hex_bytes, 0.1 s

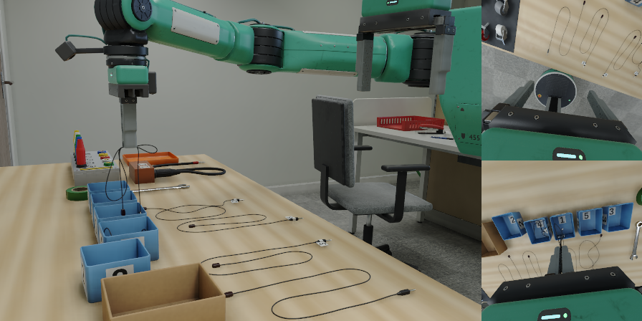R -185 110 709, 0 100 -1, -40 1 91, 3. L 219 11 607, 0 100 0, -54 0 84, 110. Camera 1082, 0 20 98, 100 -1 0

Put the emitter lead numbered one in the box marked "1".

800800800800800800F25800800800800800800000
